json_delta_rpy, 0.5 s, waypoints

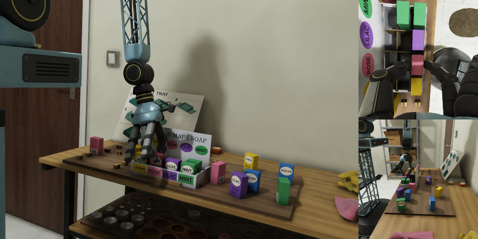R 487 -128 874, 1 -34 -94, -99 -13 3, 24, tips 0 -27 177, 30 123 158, 0 20 179, -30 123 158. Base. Camera -335 -731 1155, 83 53 -15, 55 -83 8

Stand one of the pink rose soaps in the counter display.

{"arm": {"position": {"x": 0.0, "y": 0.0, "z": -10.0}, "rotation": {"roll": 0.1, "pitch": -0.2, "yaw": 0.0}, "grip": 0.07, "thumb": {"thumb_x": 0.0, "thumb_y": 3.0, "thumb_z": -0.7}, "index": {"index_x": 0.0, "index_y": 0.9, "index_z": -1.8}, "middle": {"middle_x": 0.0, "middle_y": -4.0, "middle_z": -1.2}, "ring": {"ring_x": 0.0, "ring_y": 1.7, "ring_z": -0.9}}, "base": {"forward": 0.3, "left": 0.0, "turn_left": 0.0}}
